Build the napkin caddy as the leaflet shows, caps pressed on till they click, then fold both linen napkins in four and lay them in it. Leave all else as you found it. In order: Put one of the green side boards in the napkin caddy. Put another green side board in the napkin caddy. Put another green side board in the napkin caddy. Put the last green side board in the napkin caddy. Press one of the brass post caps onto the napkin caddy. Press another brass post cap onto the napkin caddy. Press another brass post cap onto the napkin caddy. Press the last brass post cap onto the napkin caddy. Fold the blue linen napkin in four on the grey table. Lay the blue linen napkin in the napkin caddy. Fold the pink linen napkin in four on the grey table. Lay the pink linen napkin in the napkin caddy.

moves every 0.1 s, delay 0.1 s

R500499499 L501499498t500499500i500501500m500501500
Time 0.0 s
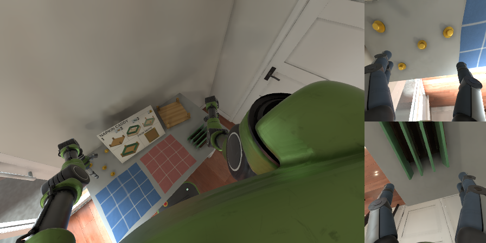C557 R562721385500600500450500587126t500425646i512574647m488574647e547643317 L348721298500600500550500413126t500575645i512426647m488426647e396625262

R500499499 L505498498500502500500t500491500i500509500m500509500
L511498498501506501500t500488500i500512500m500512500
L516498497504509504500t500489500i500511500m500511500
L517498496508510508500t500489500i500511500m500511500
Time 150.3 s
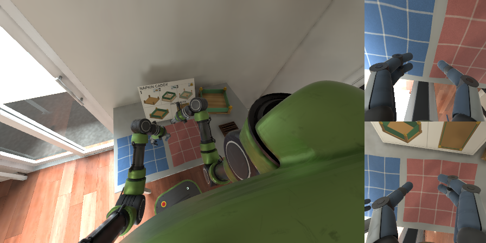C557 R496668362481592533589502546050t500466646i512533647m488533647e542656277 L467681330497600499594503534050t500534646i512467646m488467646e449652243

B498507507
B500516507
B500532512
B499544517
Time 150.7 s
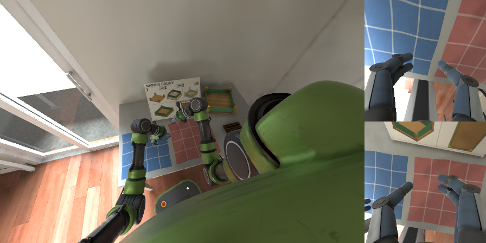C557 R495668361480592533589503546050t500466646i512533647m488533647e540656276 L466681329497600499594504534050t500534646i512467646m488467646e447652241

B499547519
B499540516
B500524510
hold
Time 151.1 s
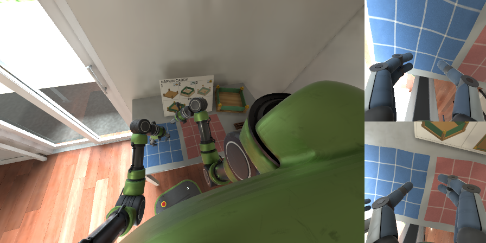C557 R496667362481592533589501547050t500466646i512533647m488533647e544656278 L468681330498600499594502534050t500534646i512467646m488467646e451652243

hold
hold
hold
hold
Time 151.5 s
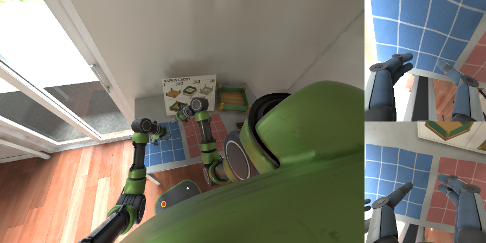C557 R495668361480592533589503546050t500466646i512533647m488533647e540656276 L467681329497600499594504534050t500534646i512467646m488467646e447652241

hold
hold
hold
hold
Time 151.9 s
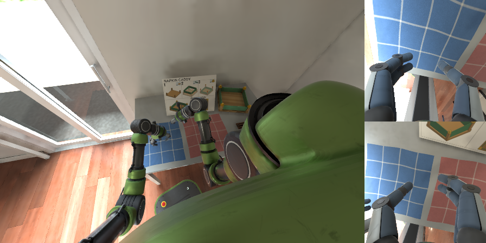C557 R496668361481592533589502546050t500466646i512533647m488533647e542656277 L467681330497600499594503534050t500534646i512467646m488467646e449652243

hold
hold
hold
hold
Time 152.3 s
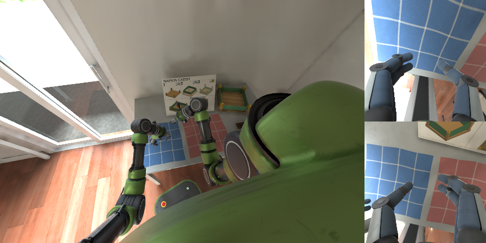C557 R495668361480592533589502546050t500466646i512533647m488533647e541656276 L467681329497600499594503534050t500534646i512467646m488467646e448652242

L500500499
R500500499e501494497 Le500494498
Re501488495 Le500489497
Re502483492 Le500484495
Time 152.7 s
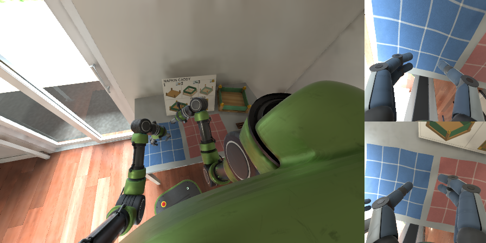C557 R496668361480592533589502546050t500466646i512533647m488533647e541656276 L467681330497600499594503534050t500534646i512467646m488467646e449652242

Re502480491 Le500481494
Re502478491 Le500479494
Re502476491 Le500477495
Re502476492 Le500477495
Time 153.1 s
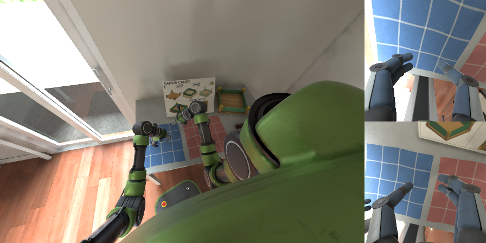C557 R495675361480592533589502546050t500466646i512533647m488533647e542656274 L467688329497600499594503534050t500534646i512467646m488467646e448653240

Re502478493 Le500479496
Re501480494 Le500481496
R500499499e501484496 Le500485497
Re501489498 L500499498
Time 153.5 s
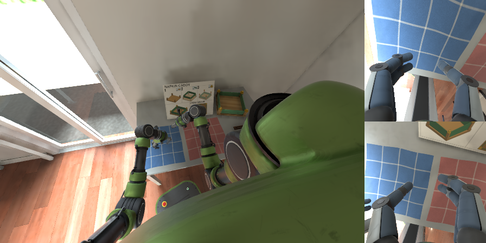C557 R495683361480592533589502547050t500466646i512533647m488533647e543656271 L467696330497600499594503534050t500534646i512467646m488467646e448653239

hold
hold
hold
R499499499
R493502501499501499500 L499501496500501500500
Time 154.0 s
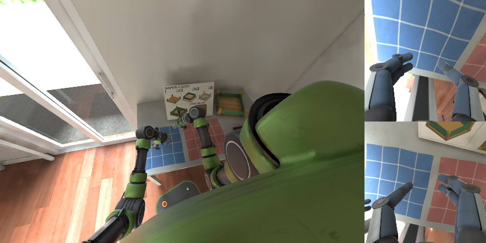C557 R495685361480592533589502546050t500466646i512533647m488533647e543656270 L467698329497600499594503534050t500534646i512467646m488467646e448653238

R484506504497502498500 L499503492500502500500
R468514510493505496500 L498508484500503500500
R454521515490507494500 L498513477500505500500
R442527520487510493500 L497518471500506499500
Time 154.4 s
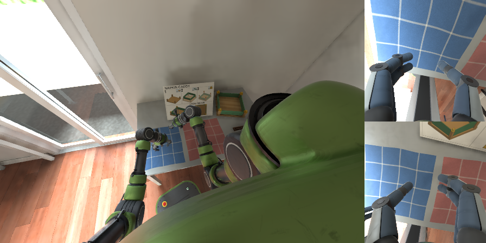C557 R489689364484594529590502543050t500466646i512533647m488533647e542656274 L467700326497600499595503532050t500534646i512467646m488467646e448654237

R436530522485512492500 L497519468501507499500
R433532522485513493500 L497520467501507499500
R434532521485513493500 L497520467500507500500
R443534518487512495500 L498522473500506500500
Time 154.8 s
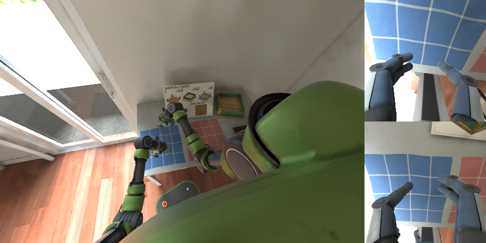C557 R468700371497599513595499530050t500466646i512533647m488533647e531653291 L466707316498600500597502524050t500534646i512467646m488467646e448655227

R455535515489510496500 L499523480500504500500
R471535509493507498500 L500521489
R485532505 L500518494
R495525501 L500512498
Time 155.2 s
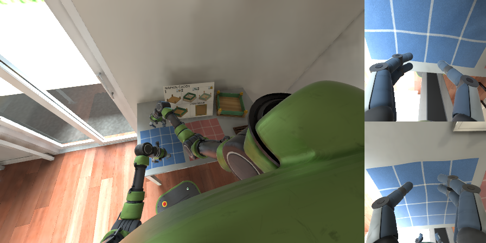C557 R454712375503600501598497520050t500466646i512533647m488533647e519645307 L466714310498600500598502520050t500534646i512467646m488467646e448656220

R499516500 L500508499
R500508499
hold
hold
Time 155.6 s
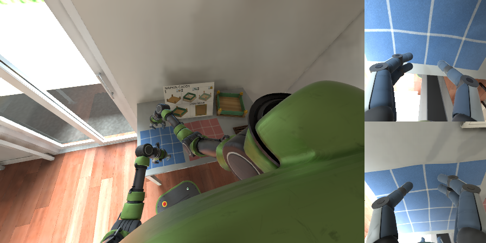C557 R452717376502600501598498519050t500466646i512533647m488533647e517644309 L465717310498600500598502520050t500534646i512467646m488467646e448656220

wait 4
R500498499
hold
hold
hold
R500506498 L501507498500501500500
R500513497499500500500 L501514497
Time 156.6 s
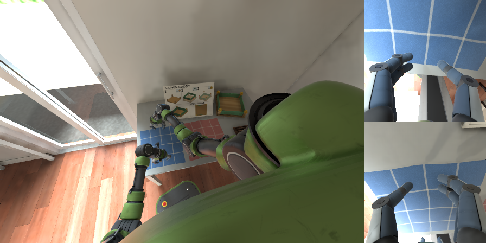C557 R452717376502600501598498519050t500466646i512533647m488533647e517644309 L465717310498600500598502520050t500534646i512467646m488467646e448656220

R501520497 L501520497
R500521498 L501521497
R501519498 L500520498
R501516498 L500516498
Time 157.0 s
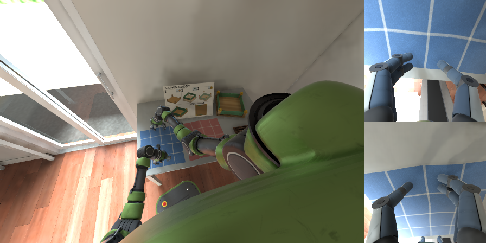C557 R452724375502600500598498520050t500466646i512533647m488533647e516643310 L466724309498600500598502519050t500534646i512467646m488467646e448656220

R501509499 L500510499
hold
hold
L500503499499500500500
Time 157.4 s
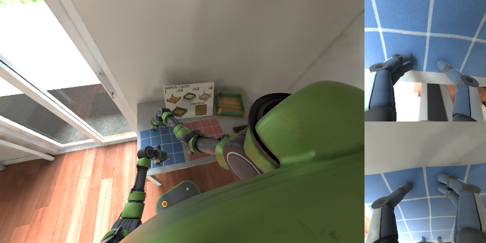C557 R452727376502600500598498520050t500466645i512533647m488533647e515642312 L466727310499600500598501519049t500533645i512467646m488467646e448656221

hold
hold
R501502499
Rt500505500i500495500m500495500 Lt500496500i500504500m500504500
hold
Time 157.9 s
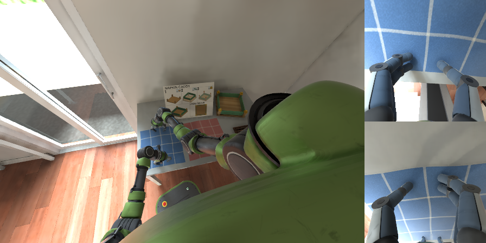C557 R452727376501600500598499520050t500466645i512533647m488533647e515642312 L466727310499600500598501519049t500533645i512467646m488467646e448656221

Ri500495500m500495500 Lt500496500i500504500m500504500
Rt500505500i500495500m500495500 L499503498t500496500i500504500m500504500
Rt500505500i500495500m500495500 Lt500496500i500504500m500504500
Rt500505500i500495500m500495500 Lt500496500i500504500m500504500
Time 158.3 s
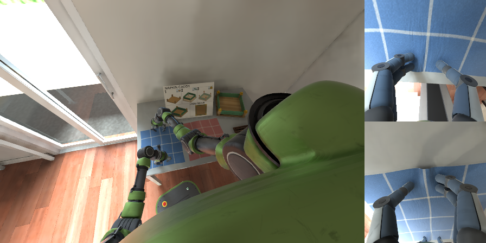C557 R452727376501600500598499520041t500469645i512528647m488527647e515642312 L466727310499600500598501519042t500530645i512471646m488471646e448656221

Rt500505500i500495500m500495500 Lt500496500i500504500m500504500
Rt500505500i500495500m500495500 Lt500496501i500504501m500504501
Rt500505500i500495500m500495500 Lt500496501i500504501m500504501
Rt500505500i500495500m500495500 Lt500496500i500505500m500504500
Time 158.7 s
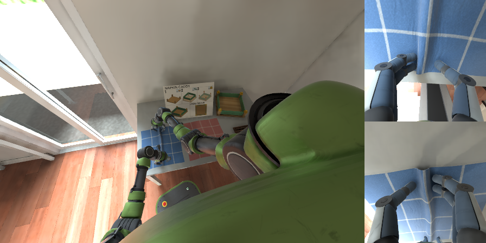C557 R452727376501600500598499520031t500474645i512522647m488521647e515642312 L466727310499600500598501519034t500527645i512475646m488476646e448656221

Rt500505500i500495500m500495500 Lt500495500i500506500m500505500
Ri500495500m500495500 Lt500495500i500506500m500505500
Rt500504500i500495500m500495500 Li500505500m500505500
Rt500504500i500495500m500495500 Lt500496500i500505500m500505500
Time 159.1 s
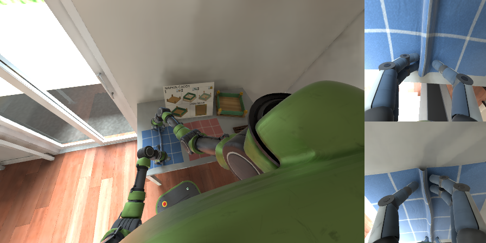C557 R452727376502600500598499520020t500478645i512516647m488516647e515642312 L466727310499600500598501519024t500522645i512481647m488481647e448656221

Rt500504500i500495500m500495500 Lt500496500i500505500m500505500
Rt500504500i500495500m500495500 Lt500496500i500505500m500505500
Rt500504500i500495500m500495500 Lt500496500i500505500m500505500
Rt500504500i500495500m500495500 Lt500497501i500505500m500505500
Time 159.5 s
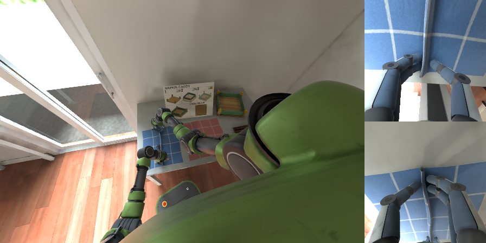C557 R452727376502600500598498520010t500483645i512510646m488510647e515642312 L466727310499600500598501519014t500518645i512487646m488486646e448656221

Rt500504500i500495500m500495500 Lt500497501i500505500m500504500
Rt500504500i500495500m500495500 Lt500497500i500505500m500504500
Ri500495500m500495500 Lt500496500i500505500m500505500
Rt500504500i500495500m500496500 Lt500496500i500505500
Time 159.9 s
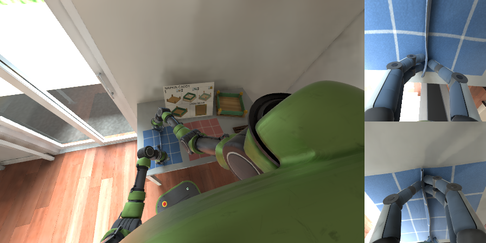C557 R452727376502600500598498520001t500487645i512505647m488504647e515642312 L466727310499600500598501519004t500514645i512492646m488492646e447656221

Li500505500m500504500
Rt500503500 Li500505500m500505500
Rt500506497i500495497m500494497 Lt500501500m500505500
Rt500512494i500490495m500489495 Lt500496499i500503499m500503499
Rt500517492i500486493m500486493 Lt500489496i500508496m500507496
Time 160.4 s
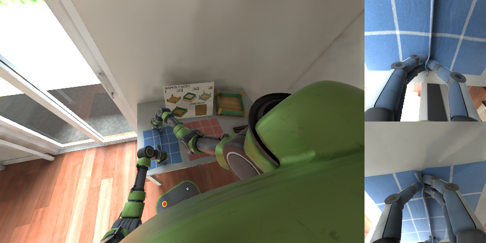C557 R452727376502600500598498520000t500488646i512503647m488502647e515642312 L466727310499600500598501519000t500512646i512497647m488496647e448656222

Lt500484493i500512494m500511494
R501501499 L500502498t500483492i500513493m500511494
R501499499 L500500498
R500496499 L500497497
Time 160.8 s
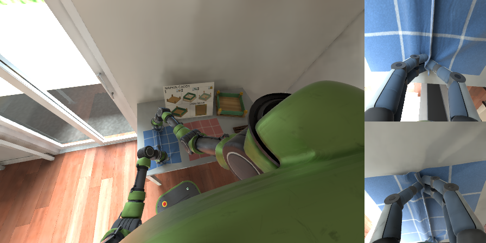C557 R452727375502600500598498520000t500489645i512501646m488501646e515642312 L466727310499600500598501519000t500510645i512498646m488498645e447656221

R500492500i500488494 L501493496i500512494
R500488501 L501489496
R500485502 L501486495
R500484503 L501485496
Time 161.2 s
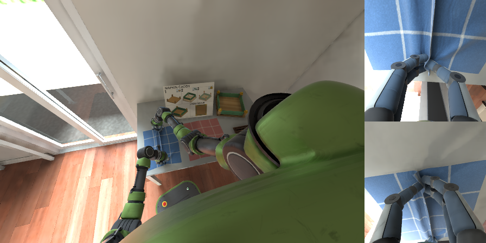C557 R452725375502600499598498520000t500489645i512501646m488501646e515642310 L466725309499600499598502519000t500510645i512498646m488499645e448656220

R500484502 L501485496
R500487502 L501488497
hold
hold
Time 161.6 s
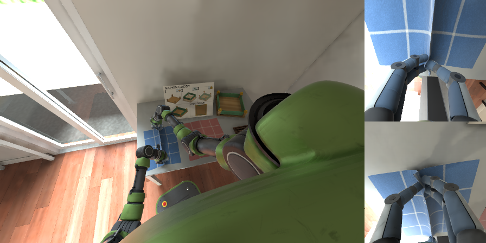C557 R452720376502600500598498520000t500489645i512501646m488501646e516643310 L466720308498600500598502519000t500510645i512497646m488499645e448656219

R500497501
hold
hold
R500493498 L500495500
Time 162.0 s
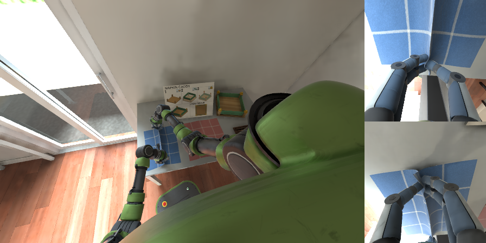C557 R452720375502600499598498520000t500489645i512501646m488501646e516643310 L466719308498600500598502519000t500510645i512498646m488499645e448656219

R501488496 L499490502
R501484496 L499485502
R501481497 L500482501
R500472498 L500473500
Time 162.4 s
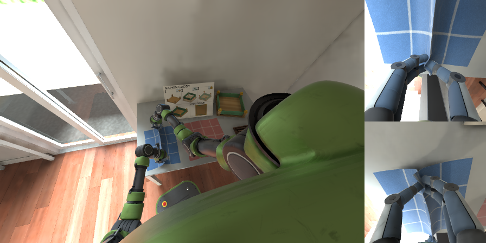C557 R453717375502600500598498520000t500489645i512501646m488501646e517644308 L466717309498600499598502519000t500510645i512498646m488498645e448656220

R500463498 L500463500
R498454499 L498454499
R495449498 L495449498
R490448497 L490449497
